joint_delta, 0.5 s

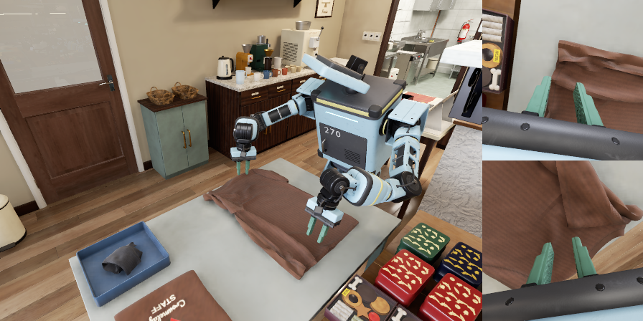R joints 90 26 -54 78 62 -107 -20, 593 -202 958, 4 1 -100, 87 -49 3, 28. L joints 88 27 -47 69 50 -96 27, 665 260 956, 25 0 -97, -1 -100 0, 34. Torso joints 444. Base. Camera 1288 586 1649, -56 -65 -51, -76 65 0

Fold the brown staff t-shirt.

R531499556554475451514500 L528495566553458444499500 T449 B500500500
